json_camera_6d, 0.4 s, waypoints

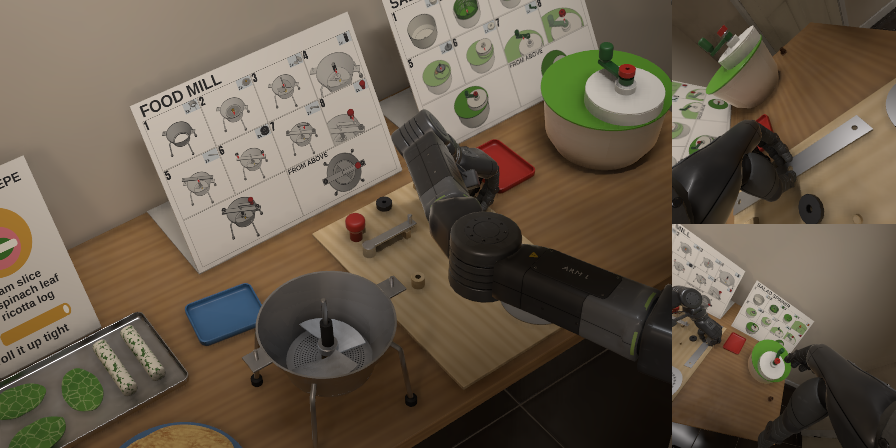R 512 -283 1548, 6 72 70, -41 -62 67, 96, tips 15 -12 123, 21 106 124, 4 106 125, -13 107 122, -28 104 102. L 238 -30 1911, 6 72 70, -82 43 -37, 13, tips 16 -32 124, 21 -59 125, 4 -62 125, -13 -56 122, -28 -58 109. Base. Camera 1350, -6 -71 -70
{"right": {"position": [0.512, -0.283, 1.548], "rotation": [-0.910, 0.328, -0.255, -0.411, -0.617, 0.671], "gripper": 0.096, "thumb": [0.015, -0.012, 0.123], "index": [0.021, 0.106, 0.124], "middle": [0.004, 0.106, 0.125], "ring": [-0.013, 0.107, 0.122], "little": [-0.028, 0.104, 0.102]}, "left": {"position": [0.238, -0.030, 1.911], "rotation": [0.566, 0.549, -0.615, -0.822, 0.431, -0.372], "gripper": 0.013, "thumb": [0.016, -0.032, 0.124], "index": [0.021, -0.059, 0.125], "middle": [0.004, -0.062, 0.125], "ring": [-0.013, -0.056, 0.122], "little": [-0.028, -0.058, 0.109]}, "base": [0.000, 0.000, 0.000]}

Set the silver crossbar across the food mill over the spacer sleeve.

{"right": {"position": [0.512, -0.283, 1.549], "rotation": [-0.910, 0.328, -0.255, -0.411, -0.618, 0.670], "gripper": 0.096, "thumb": [0.015, -0.012, 0.123], "index": [0.021, 0.106, 0.124], "middle": [0.004, 0.106, 0.125], "ring": [-0.013, 0.107, 0.122], "little": [-0.028, 0.104, 0.102]}, "left": {"position": [0.238, -0.032, 1.910], "rotation": [0.565, 0.549, -0.616, -0.823, 0.430, -0.372], "gripper": 0.000, "thumb": [0.016, -0.046, 0.120], "index": [0.021, -0.052, 0.123], "middle": [0.004, -0.058, 0.124], "ring": [-0.013, -0.056, 0.122], "little": [-0.028, -0.058, 0.109]}, "base": [0.000, 0.000, 0.000]}
